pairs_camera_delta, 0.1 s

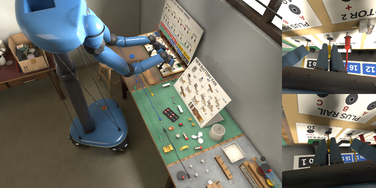R 259 -262 1800, 41 8 91, -77 -51 39, 10. L 228 -321 1846, 65 51 56, 11 -79 60, 10. Base. Camera 1339, 0 -61 -80

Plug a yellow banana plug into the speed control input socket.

R: position x=-1 y=+1 z=+2 grip=-10 | L: position x=+0 y=+1 z=+2 rotation rx=+0.1 ry=+0.2 rz=-0.2 grip=-10 | base forward=+0 left=+0 turn_left=+0.0
